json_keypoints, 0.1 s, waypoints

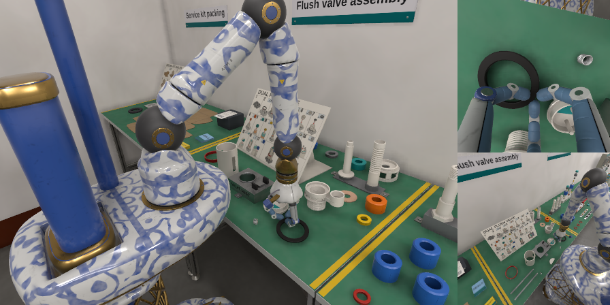R 347 -122 12, -1 0 -100, 34 94 0, 12, tips 0 -15 132, 11 7 132, -11 7 132. Base. Camera -153 -575 593, 51 74 -45, 80 -60 -8
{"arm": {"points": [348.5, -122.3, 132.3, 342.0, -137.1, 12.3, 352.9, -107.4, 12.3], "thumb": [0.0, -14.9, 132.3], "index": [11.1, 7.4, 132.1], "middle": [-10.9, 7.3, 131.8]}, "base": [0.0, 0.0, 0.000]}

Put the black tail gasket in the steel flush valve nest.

{"arm": {"points": [348.4, -122.7, 158.2, 343.9, -131.7, 38.2, 350.5, -112.8, 38.2], "thumb": [0.0, -12.0, 131.0], "index": [8.2, 3.4, 129.1], "middle": [-8.8, 4.8, 129.9]}, "base": [0.7, -0.5, 0.000]}
